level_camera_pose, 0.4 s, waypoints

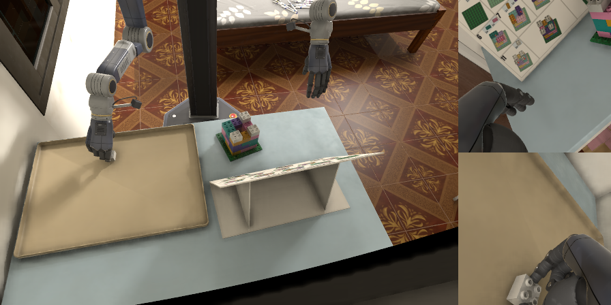R -378 809 511, -21 98 -2, 10 0 -100, 14, tips 15 25 124, 15 65 125, 6 44 72, -10 40 63, -21 39 57. L 310 704 768, 0 100 0, -3 0 100, 96, tips 15 12 123, 21 -106 124, 4 -106 125, -12 -107 122, -28 -104 102. Base. Camera 836, 3 84 55, 100 -4 0
R406702378479598498510500400014t500500500i500500500m500500500r500500500l500500500 L578676442500600500497500600096t500500500i500500500m500500500r500500500l500500500 B500500500

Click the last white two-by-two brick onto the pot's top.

R408695378480598498511500401001t503534487i506469486m500500495r500501495l501501497
